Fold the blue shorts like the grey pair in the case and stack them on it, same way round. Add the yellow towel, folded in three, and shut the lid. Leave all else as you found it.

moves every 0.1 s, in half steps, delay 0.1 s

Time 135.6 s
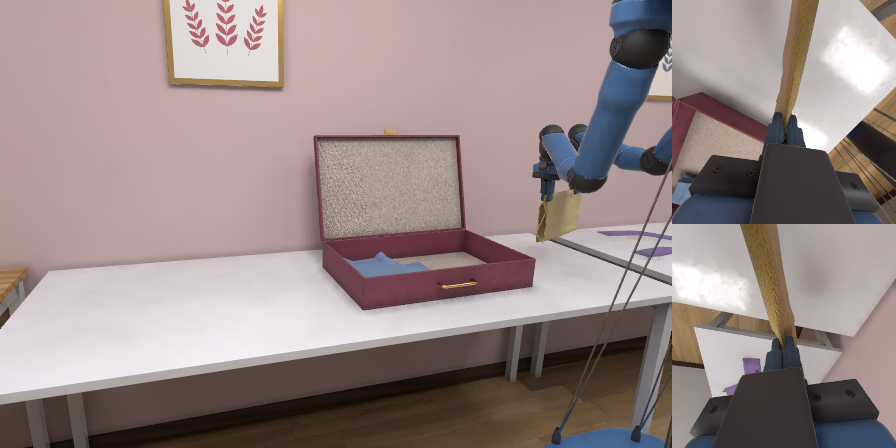C514 R736570691510599508432501573006e759529614 L692570650510599509568500427008e679537570

R494480521508468493500 L544478479507468496500
R494482519509468495500 L544482481506468494500
R491484518508470497500 L543486484506470494500
R492488515508474497500 L539488485507474496500
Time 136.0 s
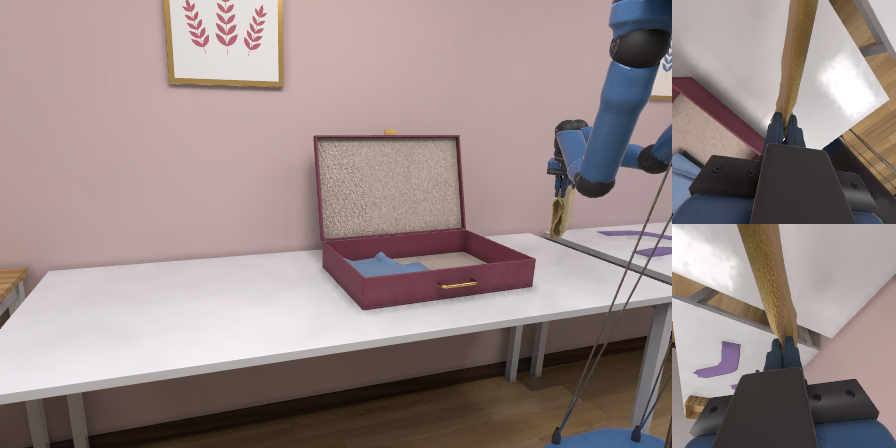C514 R735566696511598516417501555006e757528615 L701566646511598516583500445008e682540564

R492492513507476496500 L536490488506478498500
R493494511505480496500 L528494491504482499500
R494494508506484498500 L523496492503484497500
R497496505504490501500 L515498495503490497500
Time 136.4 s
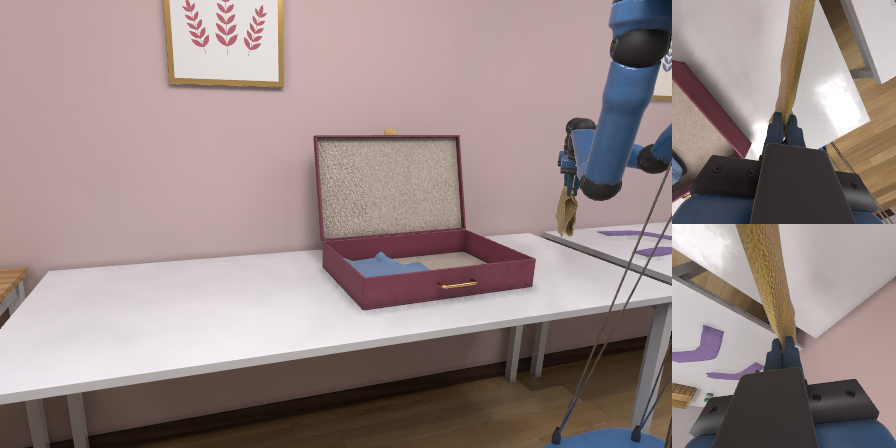C514 R733564699510597522408501539006e757528615 L709564643509597522592501461008e684541561

R498498501502494499500 L509498497502494499500
hold
hold
hold
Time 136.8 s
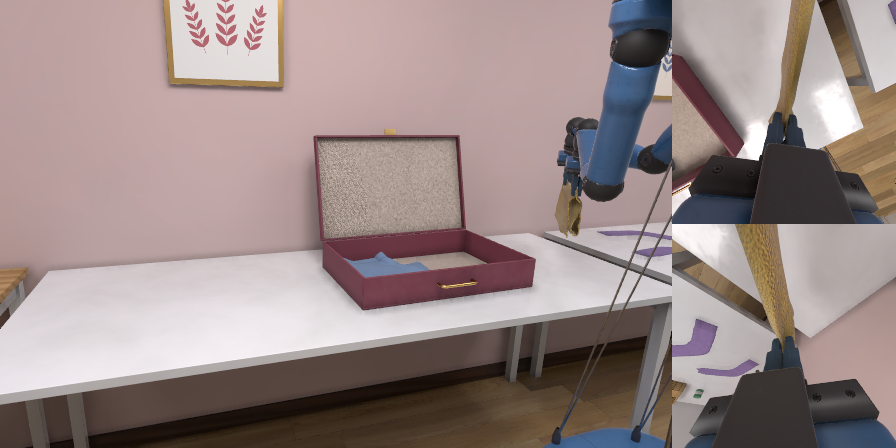C514 R733563700509597524406501535006e757528615 L712563643509597524594500466008e685541560

B500501502
B501502509
B502505520
B503509532
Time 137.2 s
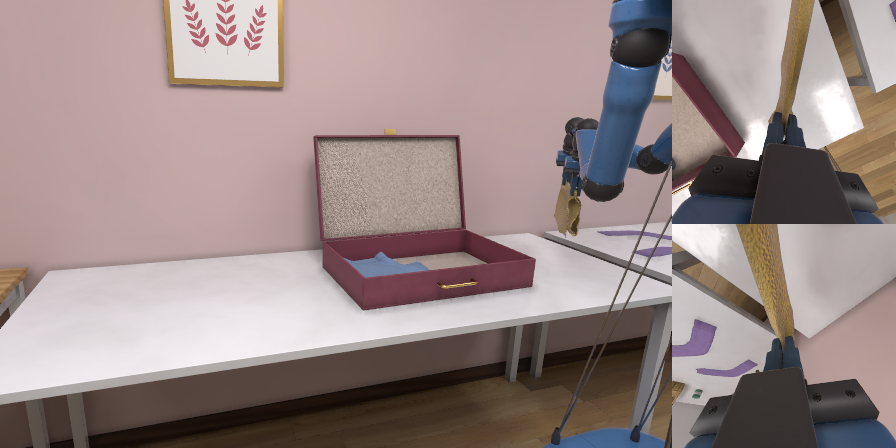C514 R730563700509597524406500534006e755528615 L710563642508597524594500467008e684541559

B504513544
B505515554
B506517561
B506519567
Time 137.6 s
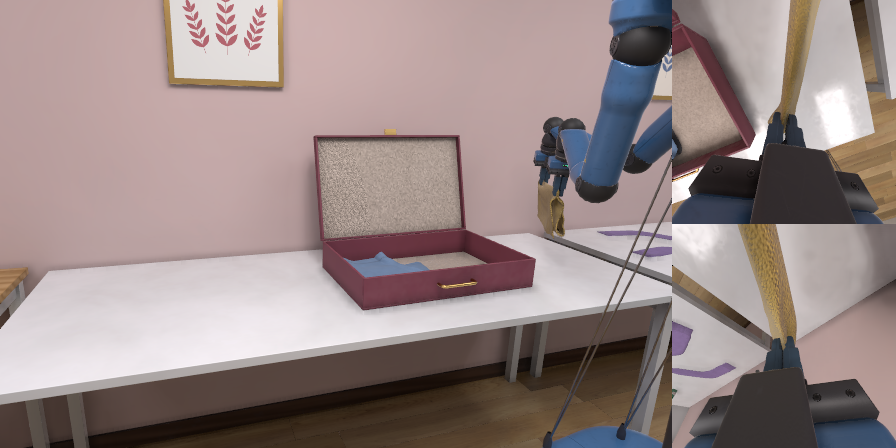C514 R703563698506597525402500521006e739528617 L690563639505597525598500479008e675541552

R500498500 B506520572
B506521574
B507521574
B507521574
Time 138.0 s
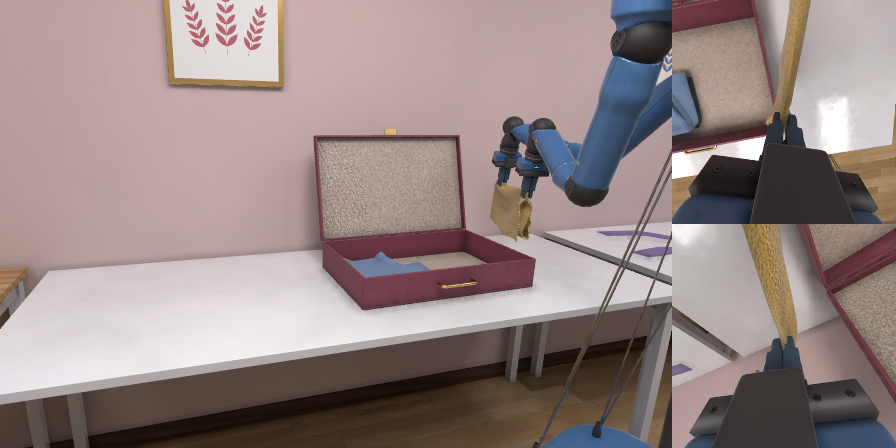C514 R657563687501597526400501499006e710528616 L658563626500597526600500501008e662541539

B506519570
B505518564
B505516557
B505513548
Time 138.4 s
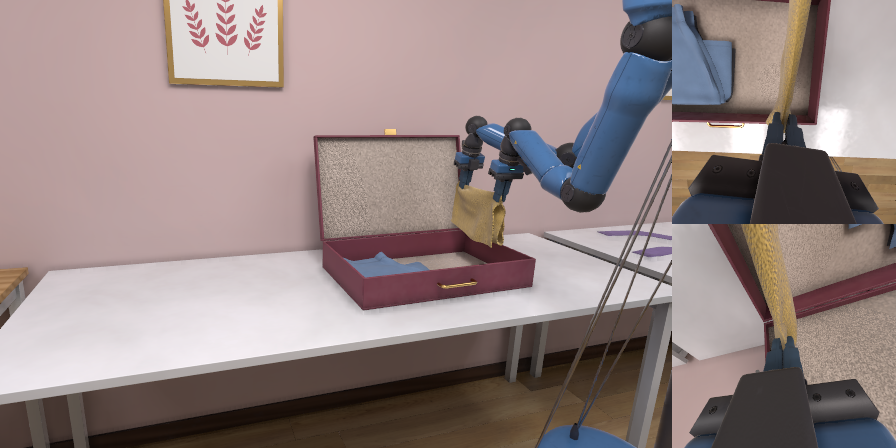C514 R616563666495597525402501478006e683528608 L629564607494597525597500522008e652541523

B504510537
B502507526
B501503513
hold
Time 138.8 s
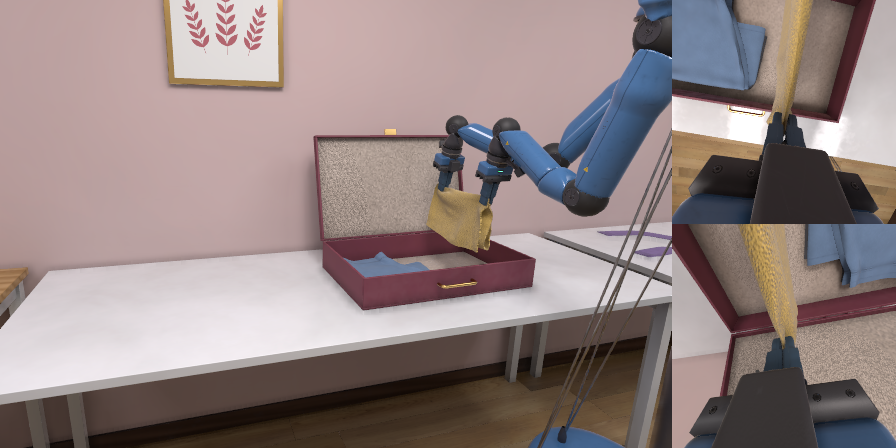C514 R595563651492597525406501467006e668528602 L616563594491597524594500534008e648541513

hold
hold
hold
hold
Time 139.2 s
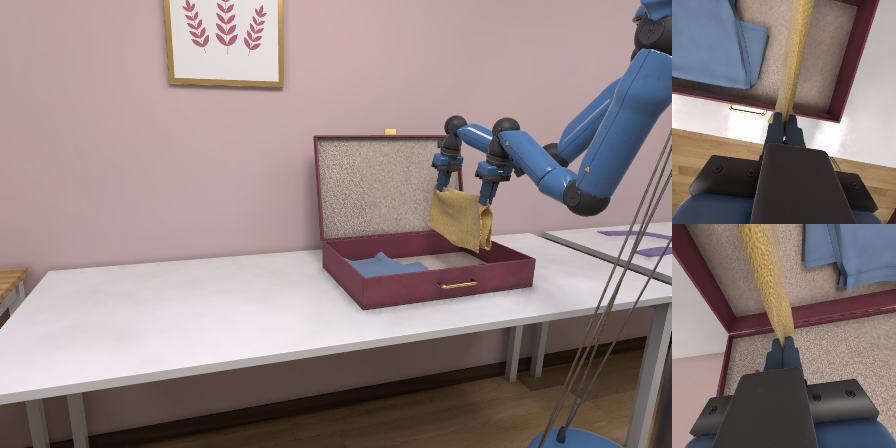C514 R595563651492597524406500466006e668528601 L616563594491597524594500534008e648541513

hold
hold
hold
hold
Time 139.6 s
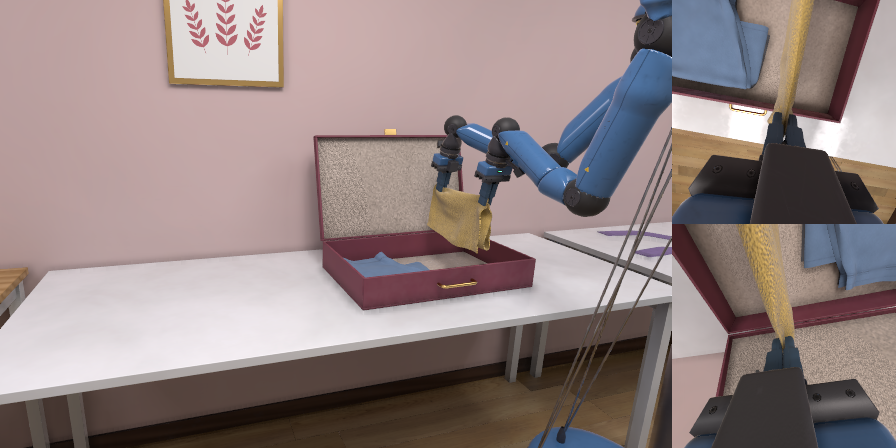C514 R594563651492597525406501466006e668528601 L615563594491597524594500534008e648541513

hold
hold
hold
hold
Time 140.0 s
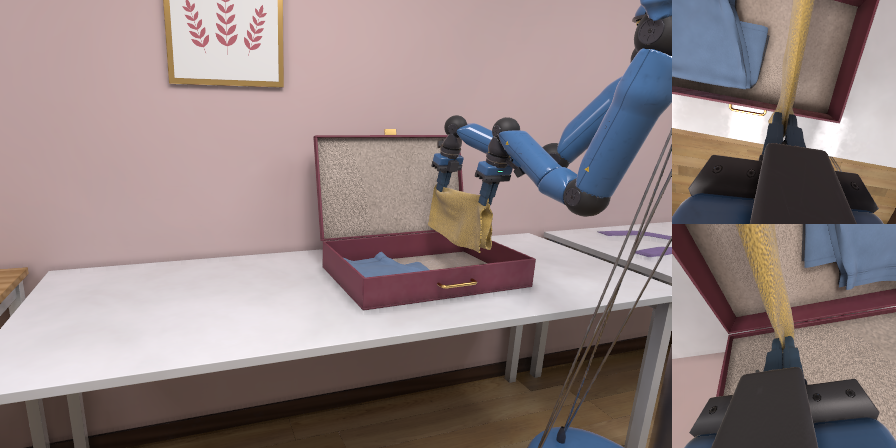C514 R595563651492597524406501466006e668528601 L616563594491597524594500534008e648541513

hold
hold
hold
hold
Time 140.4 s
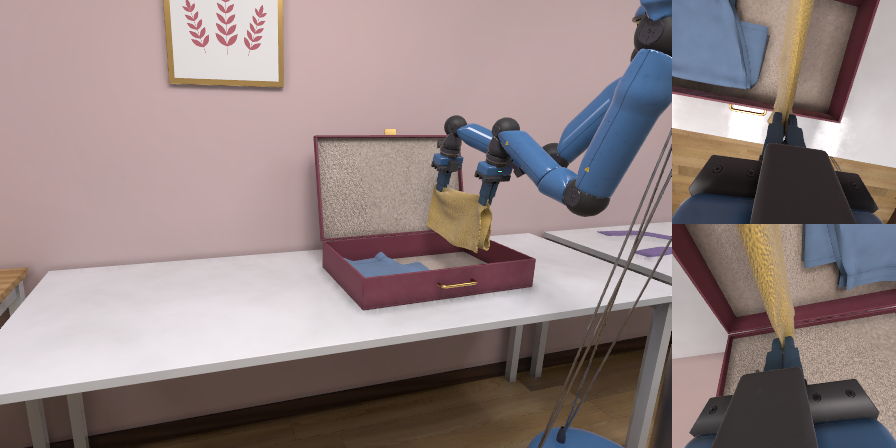C514 R594563651492597524406501466006e668528601 L615563594491597524594500534008e648541513

hold
hold
hold
hold
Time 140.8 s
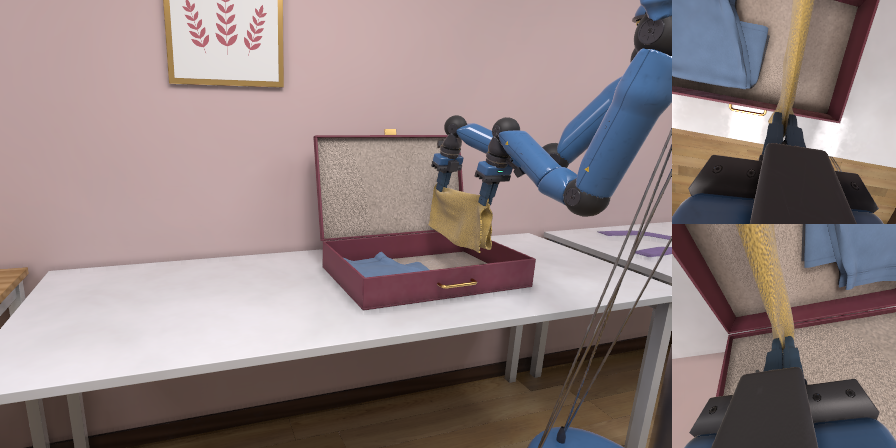C514 R595563651492597524406501466006e668528601 L616563594491597524594500534008e648541513

hold
hold
hold
hold
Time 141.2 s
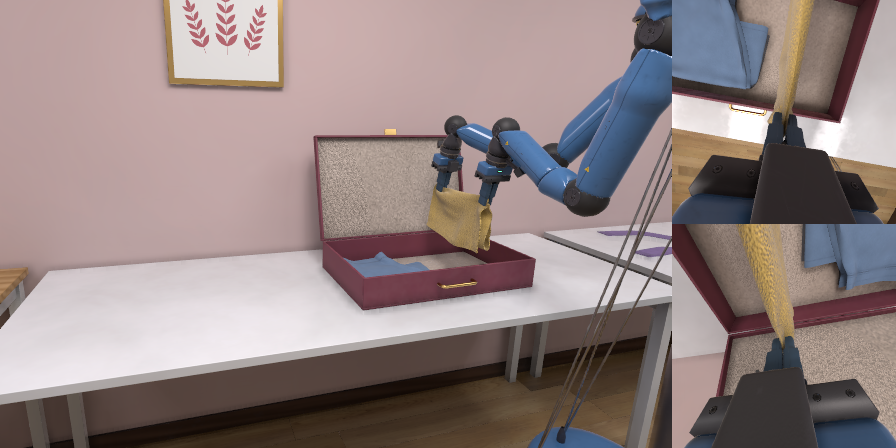C514 R595563651492597524406501466006e668528601 L616563594491597524594500534008e648541513

hold
hold
hold
hold
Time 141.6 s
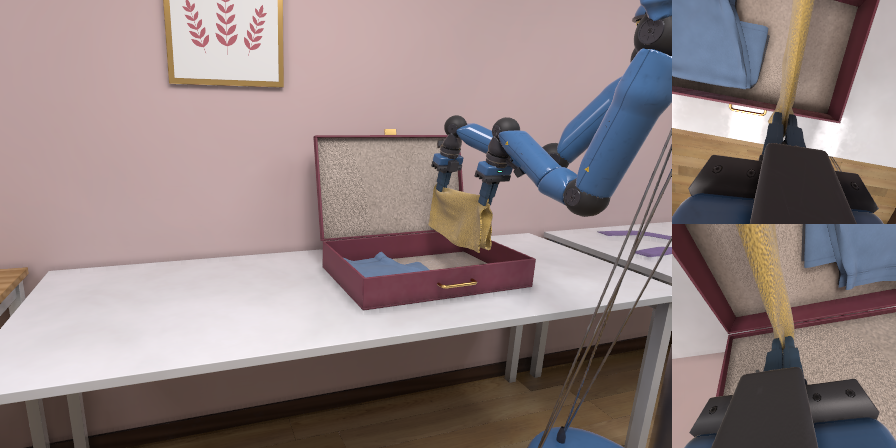C514 R595563651492597524406501466006e668528601 L616563594491597524594500534008e648541513

hold
hold
hold
hold
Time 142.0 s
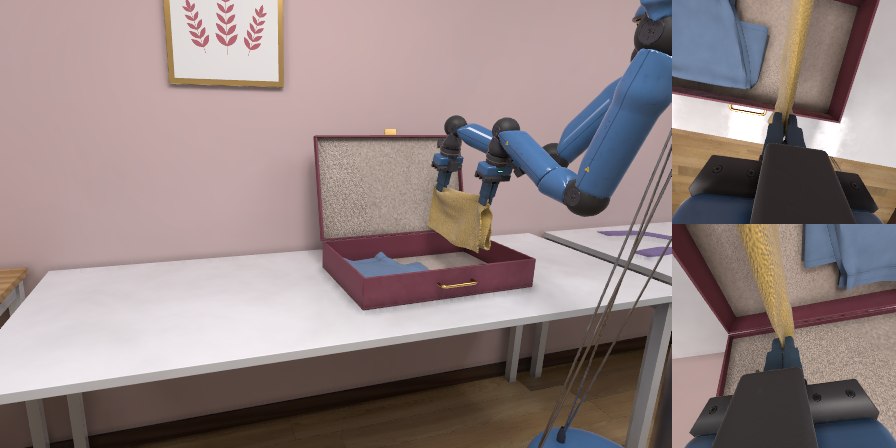C514 R595563651492597524406501466006e668528601 L616563594491597524594500534008e648541513

hold
hold
R500500500 L500500500
R498502501501498502500 L498500501
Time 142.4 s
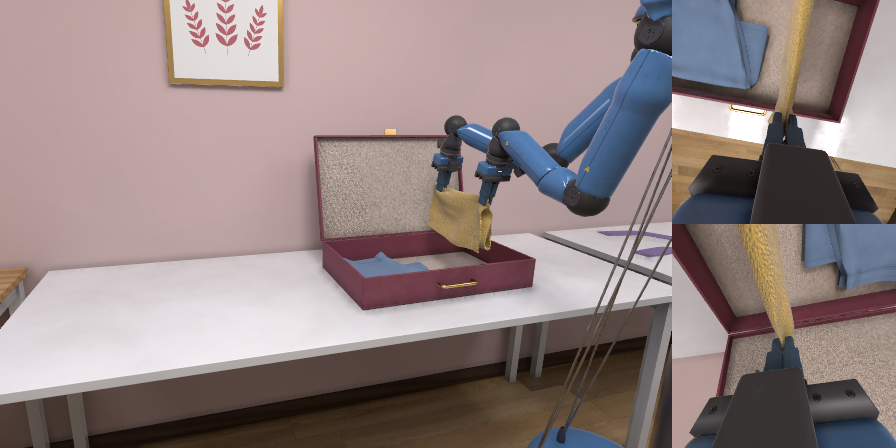C514 R595563651492597524406501466006e668528601 L616563594491597524594500534008e648541513

R494504500 L494502502
R491506503502498499500 L492506503502498499500
R487510504 L489510504
R484512503503498501500 L484512503503500501500
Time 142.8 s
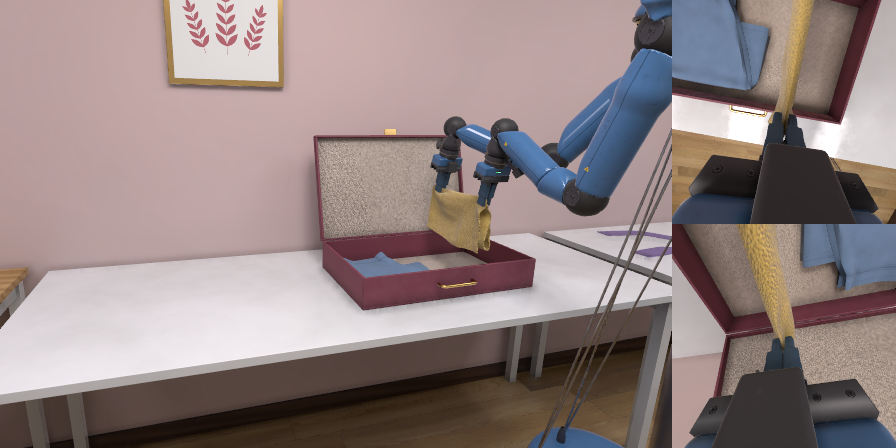C514 R593564651491596525406501465006e667528602 L614564594491597525594500535008e648541513

R480514504 L482514504
R480518504503500501500 L482518504
R478520505503500501500 L480520504503498501500
R477524506503498503500 L479522507
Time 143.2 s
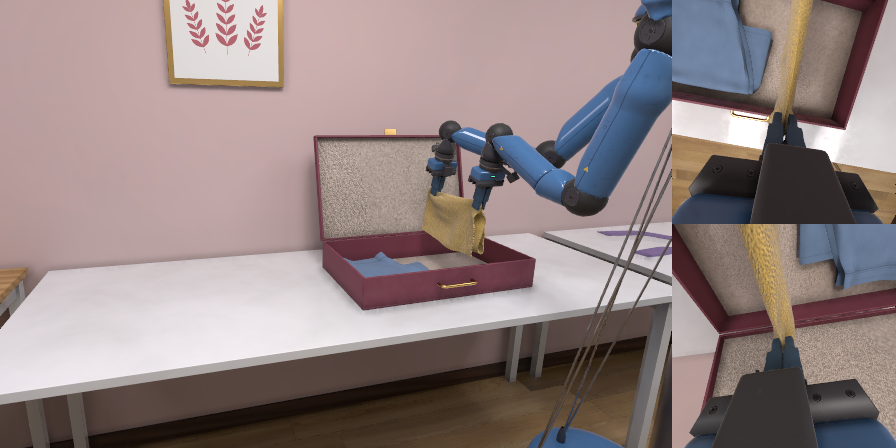C514 R589568652491596526406501465005e665526602 L611568595491596526594500535008e647541513

R477526506 L478526505503498501500
R478528505503498501500 L478528505
R480528504 L482530504503500501500
R482528504503500501500 L484528503
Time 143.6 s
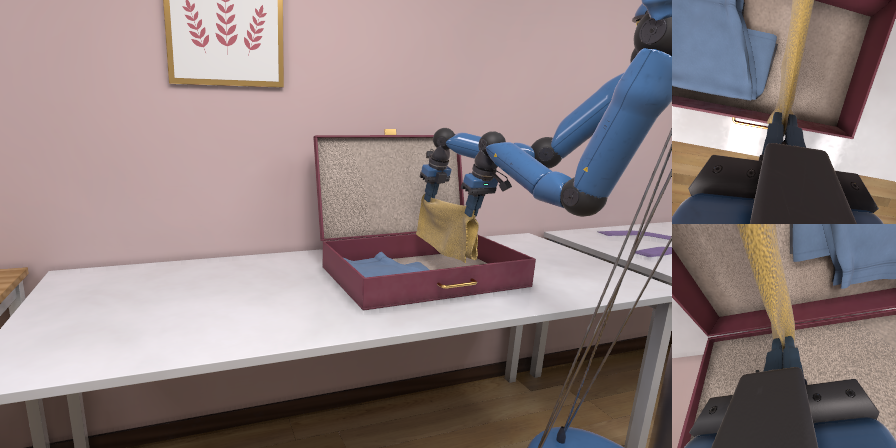C514 R584574653490596527407500464005e662523603 L606574597490596527593500536008e646541512

R486528502503500501500 L485530501503500501500
R486528502 L485530501
R487532500503500501500 L487532500503500501500
R487534500503500503500 L489534499
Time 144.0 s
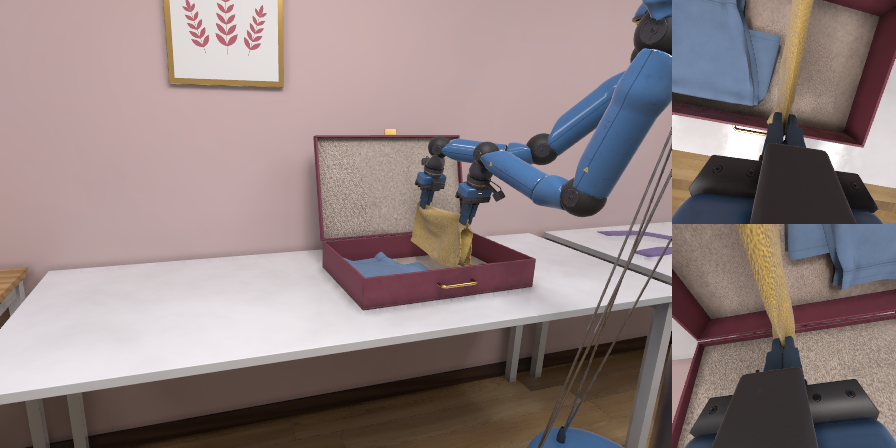C514 R581581654490595528407501464005e659521603 L602581597489595529593500536008e645541512

R489536499503498503500 L491536497503500501500
R491536499503498501500 L491536499
R494536500 L493536498
R496532501 L497534499
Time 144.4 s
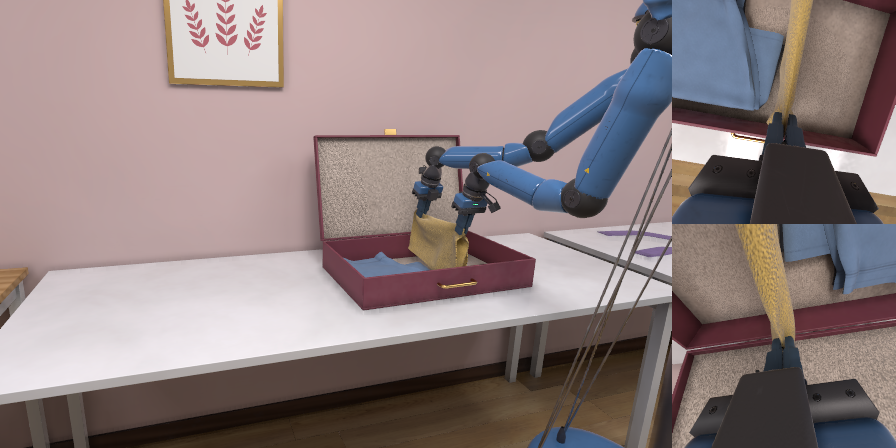C514 R578589654488595530407500464005e657518604 L600589598489595530594500535008e645541511

R508530504 L509530501
R519526506 L521526506
R528516510500500500500 L530516507
R533506510498500501500 L535506510497498499500
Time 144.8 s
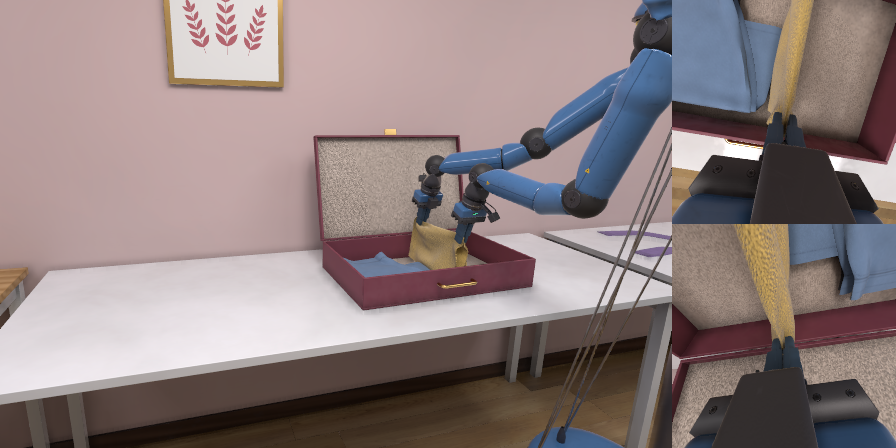C514 R579596655489595530407500464005e656517605 L601596598489595530594500535008e646542510

R535502512497500499500 L537502511
R538504513497500497500 L536502513496500499500
R535506512496500499500 L533506512496500499500
R532508513496500499500 L533506510496500499500
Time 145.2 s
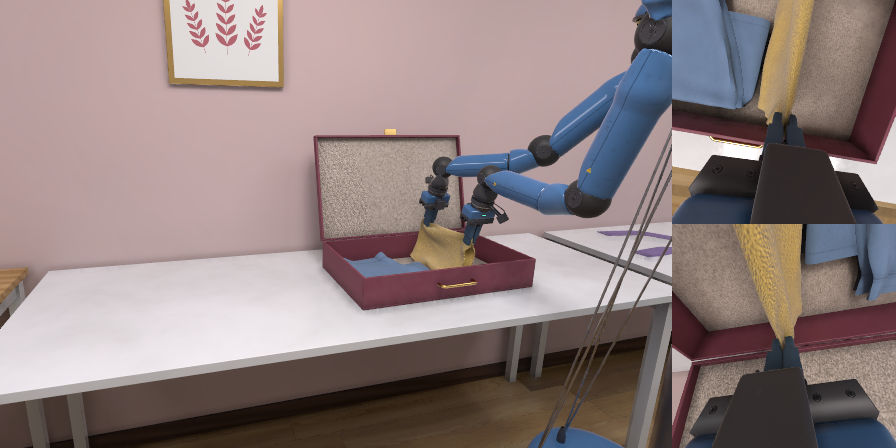C514 R587597657490595528407500464005e662523605 L609597601489595528593500536008e648541511

R529508511496498499500 L530508509
R524508509 L526508508498500501500
R521508508499500503500 L521508506496500501500
R516508505499500503500 L516506505
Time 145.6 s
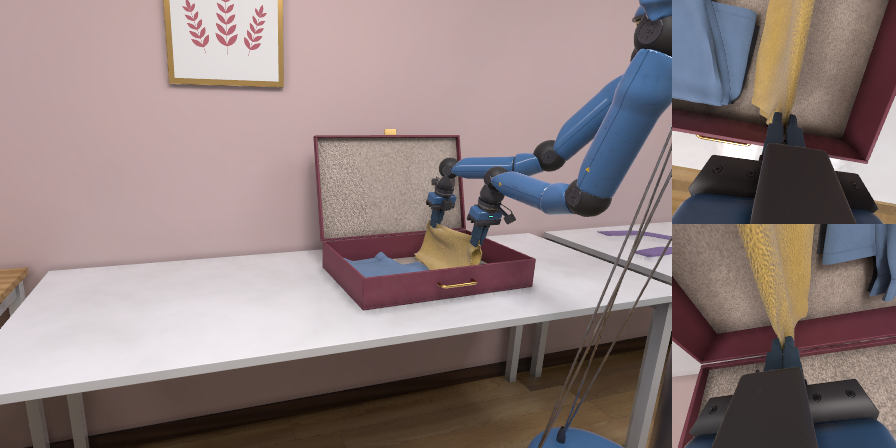C514 R594599660489596525407499464005e668526605 L615599603489596525593501536008e649541513

R514508504499500503500 L514504504498500501500
R510504505499500503500 L511504503
R508502504 L507504502
R504502501 L504502501
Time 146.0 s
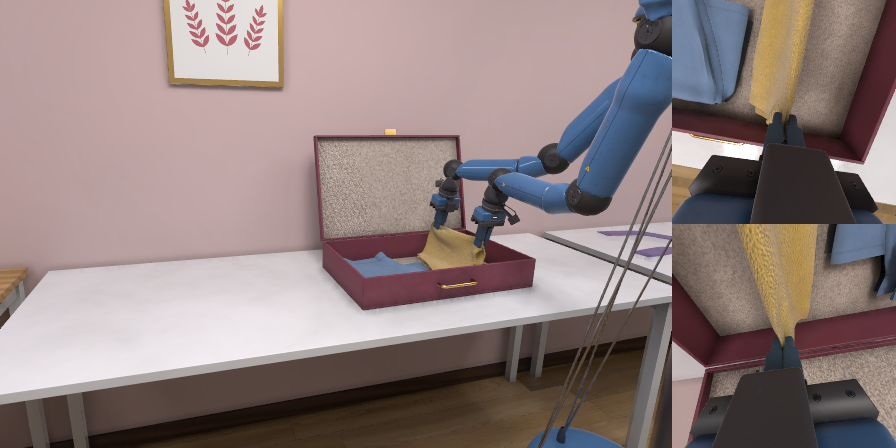C514 R597601661488596524407497464005e671529605 L619601604488596523593503536008e650541514

L502500499499500503500
hold
L502498499500500500500
hold
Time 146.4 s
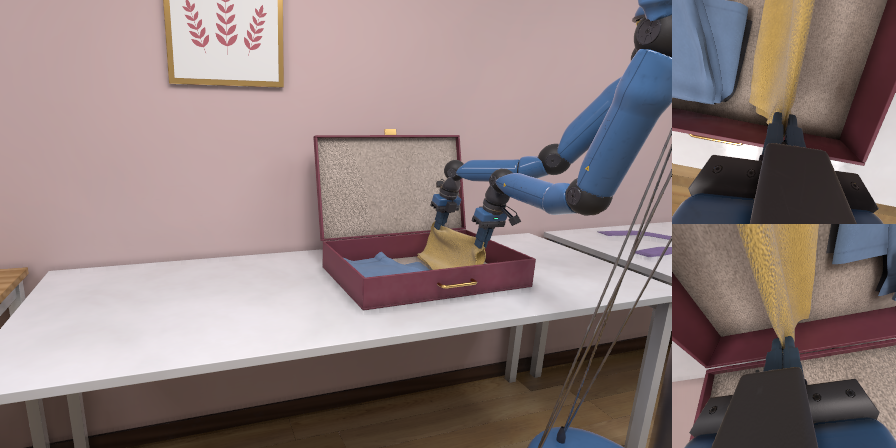C514 R597601661488596524407497464005e671529605 L619601604487596523593504535008e650541515

hold
R503500501498498501500 L504500501
R507502502 L507502502500498500500
R510506505499500503500 L511506503
R513508506499500503500 L514508504
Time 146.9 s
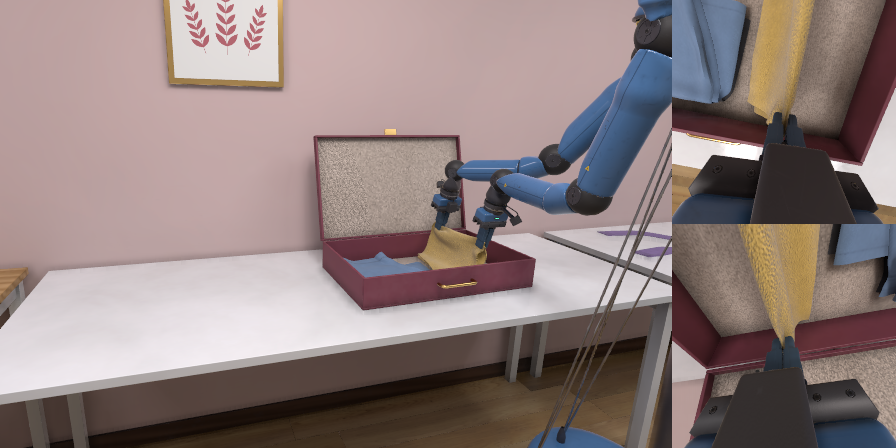C514 R598602661487597523407496464005e672529605 L620602605487597523593503536008e651541515

R515510506499500503500 L516512505499500503500
R519514506499500503500 L521514506
R521520508499498504500 L523518507499498503500
R521522508499498504500 L523520507499498504500
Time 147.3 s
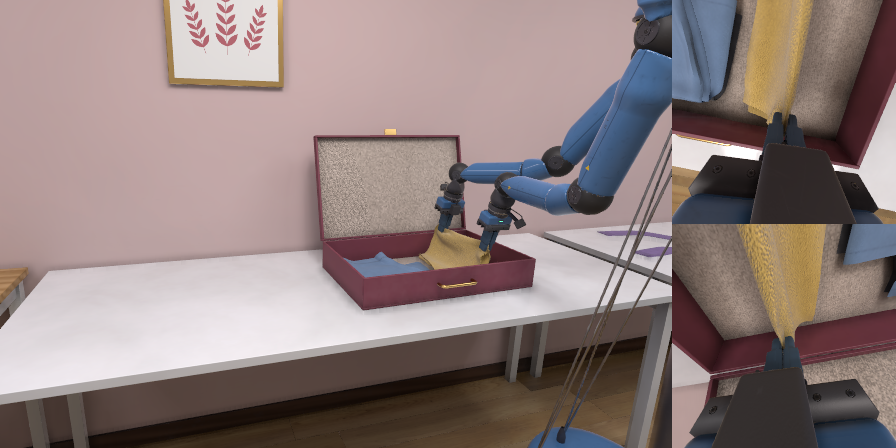C514 R602605663486597522407494464005e674531605 L624605606486596522593505536008e652540516

R521522508497500505500 L523520507499500504500
R521522506497500505500 L521522508497500505500
R519524506499500504500 L519524506
R517526507499500504500 L519524506499500503500
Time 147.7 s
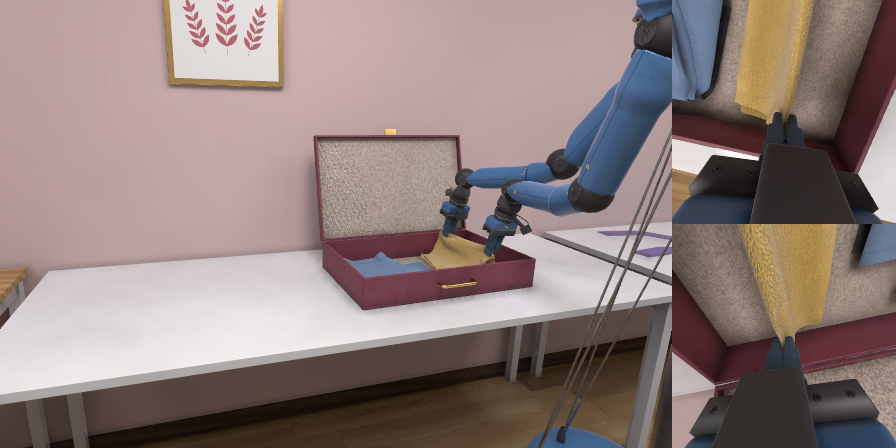C514 R607610664482596520407491464005e678533605 L629610608483596521593509537008e653540518

R516528505499500504500 L518526504499500504500
R516528505499500504500 L516528505499500504500
R516528505497500505500 L516528503499500504500
R514528504497500505500 L514528504497500505500
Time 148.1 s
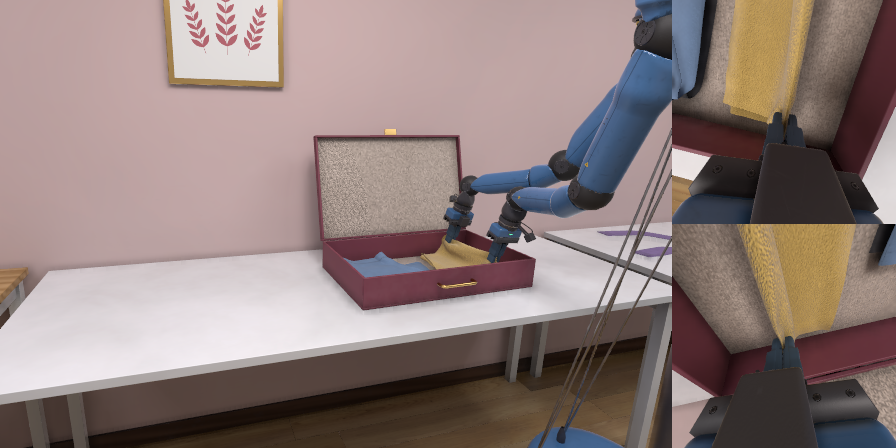C514 R610616665480596519408488464005e680533606 L633616609480596520592512537008e655539521

R512528504499500504500 L514528504
R512530504499500504500 L512528504499500503500
R509528503497500503500 L509528503497500503500
R507524502497500503500 L509526501
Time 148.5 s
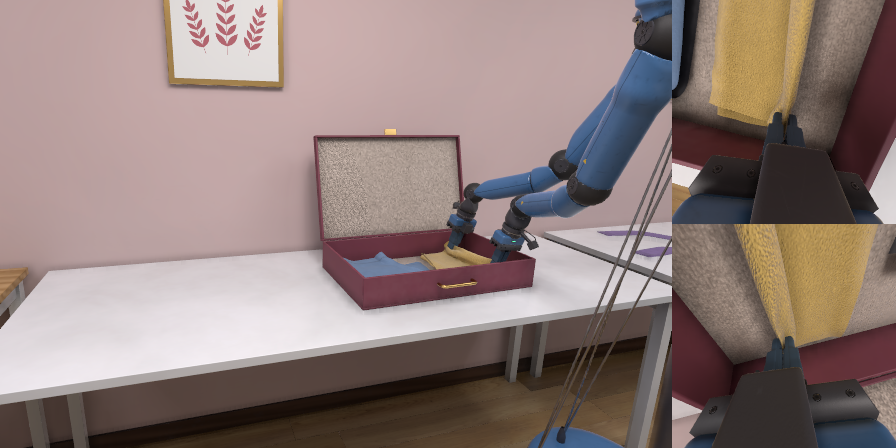C514 R613623666477596518408484464005e681533608 L635623610477596518592515536008e656537525

R507520502 L507520502498500501500
R507516502499500503500 L506516500498500501500
R503510501 L504508501
R502508499 L502506499
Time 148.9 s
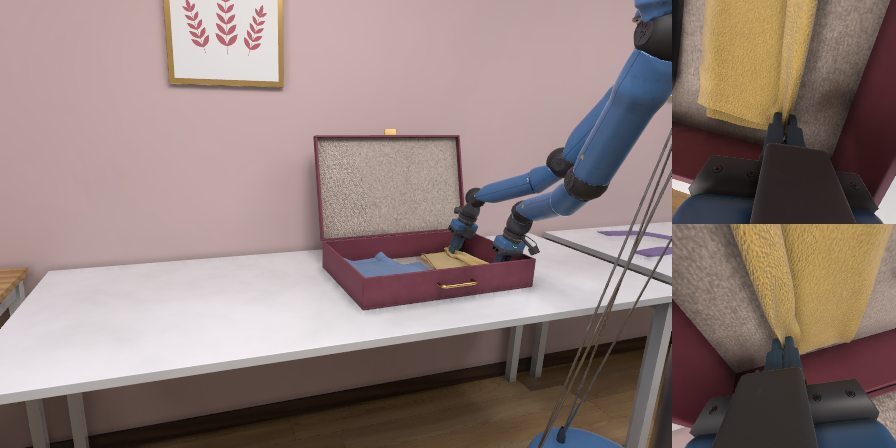C514 R614627667475596516408482464005e680532610 L637627611476596517592516536008e656534530

hold
hold
L500500500
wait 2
R501500502500498500500 L502498499499500503500
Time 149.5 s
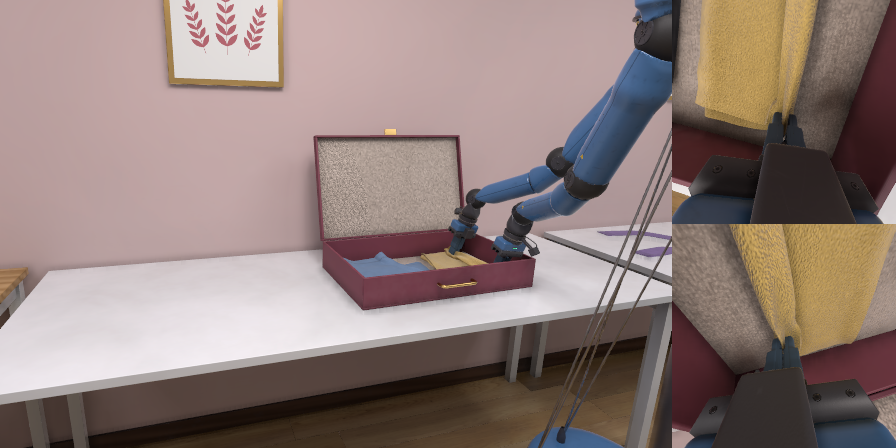C514 R615628667475596516408482464005e680532610 L637628611476596517592516536008e656534530

R503498503 L504498501
R508496504499500498500 L507496502498498501500
R509496503 L509494503
R509494503502500499500 L512492504499500498500
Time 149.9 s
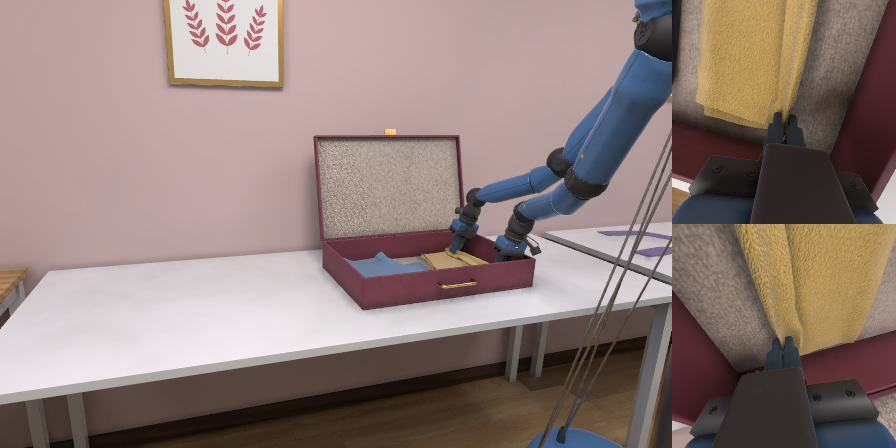C514 R616627667476596516408483464005e681532610 L638627611475596516591518537008e657534531

R510492505502500499500 L511492503
R509494503 L509494501
R507496502499500498529 L507496502502500499526
hold
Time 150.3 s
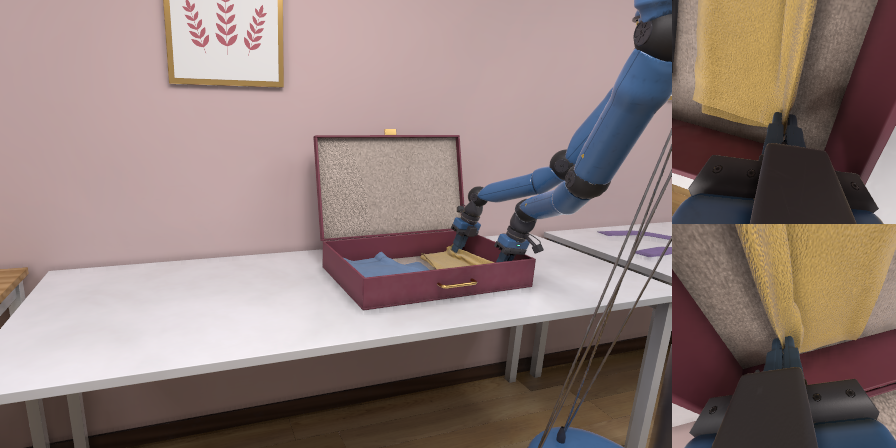C514 R618626668477596516408484463005e683533609 L640626612476596516592517537008e658534531

hold
hold
hold
hold
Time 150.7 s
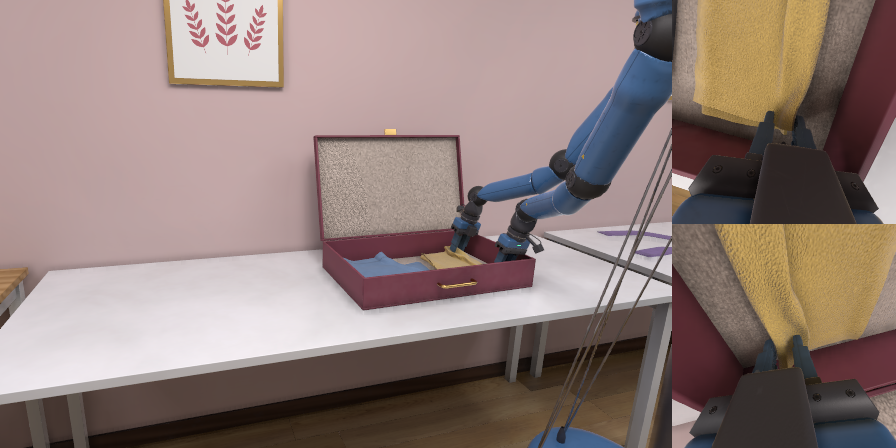C514 R618626668477596516408485464033e683533609 L640626612476596516592516537034e658534530

R502498499 L500498500
R502494499502500499500 L502494499
R504490501501500497504 L504488501501500497505
R507480502503500495500 L507480502503500495500
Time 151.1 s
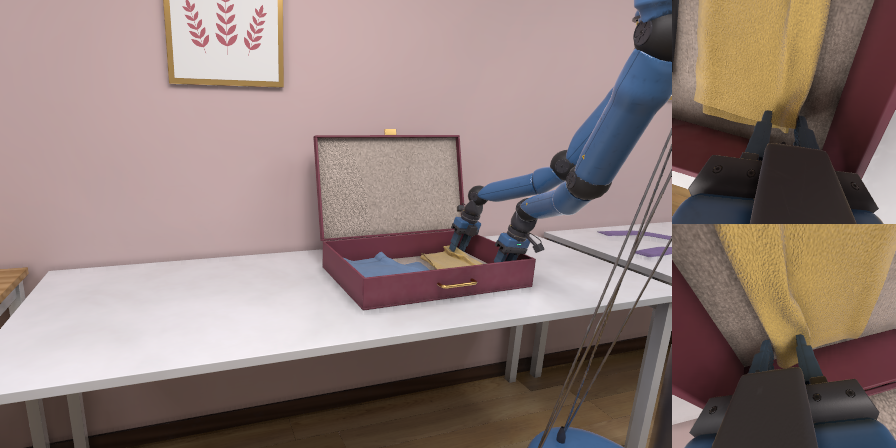C514 R618625668478596517408485463034e683534609 L641625612477596517592516537034e658534530

R508470504502500493508 L509472501502500493509
R506462500502500493500 L507462502502500493500
R504458499503500495505 L503458501502500493505
R499458498503500495500 L499458498503500495500
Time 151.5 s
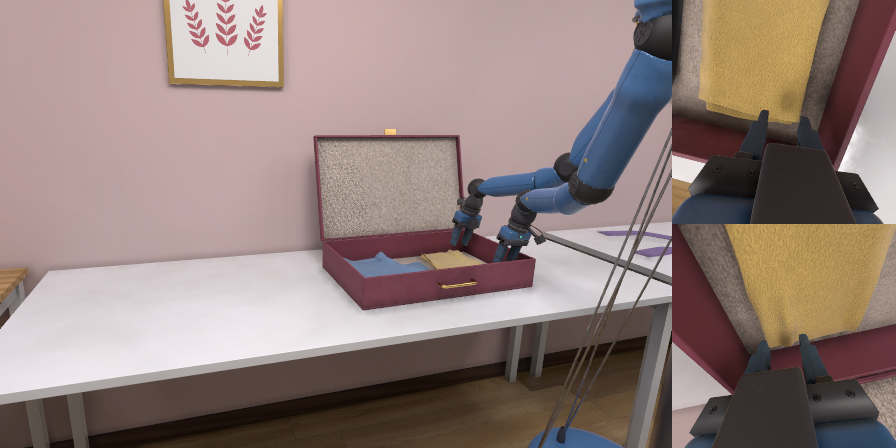C514 R620618669482597518408490463046e685535606 L642618612482597518592511537046e658536526

R497458499503500495503 L499458498503500495504
R496458495503500495500 L496458495503500495500
R494458494504500494503 L494458496505500496500
R492456494 L491458492
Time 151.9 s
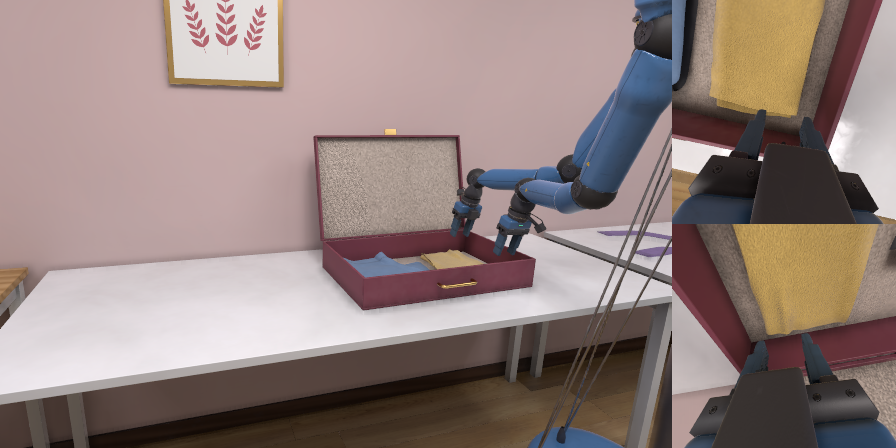C514 R619608668486597521407494463052e686537604 L642608612485597521593506537050e657538521

R491458490504500499500 L491458492504500499504
R488462489 L489462491
R489468491502500499503 L489468491502500499500
R490476495 L489476493
